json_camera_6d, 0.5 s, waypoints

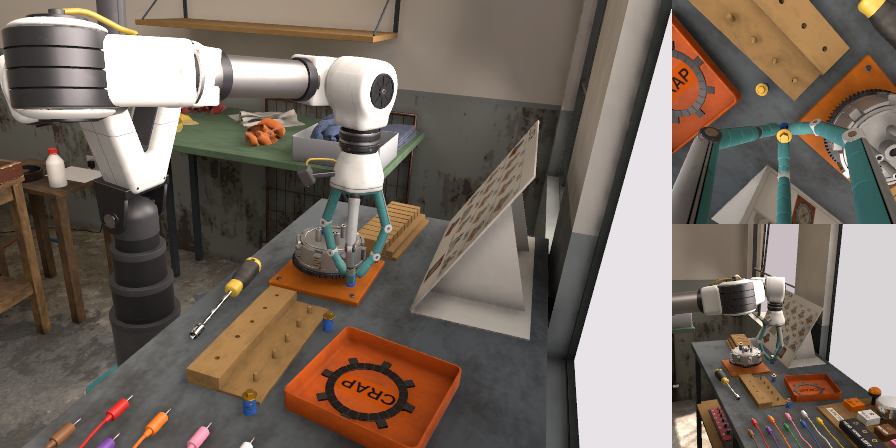R 25 77 840, -4 92 40, 13 -39 91, 13, tips 0 -13 199, 11 7 199, -11 6 199. Base. Camera 482, 4 -92 -40
{"arm": {"position": [0.025, 0.077, 0.840], "rotation": [-0.991, -0.089, 0.102, 0.129, -0.390, 0.912], "gripper": 0.013, "thumb": [0.000, -0.013, 0.199], "index": [0.011, 0.007, 0.199], "middle": [-0.011, 0.006, 0.199]}, "base": [0.000, 0.000, 0.000]}

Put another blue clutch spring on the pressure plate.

{"arm": {"position": [0.017, 0.009, 0.865], "rotation": [-0.439, 0.341, -0.831, -0.897, -0.212, 0.387], "gripper": 0.000, "thumb": [0.000, -0.009, 0.198], "index": [0.005, 0.003, 0.197], "middle": [-0.006, 0.003, 0.197]}, "base": [0.000, 0.000, 0.000]}
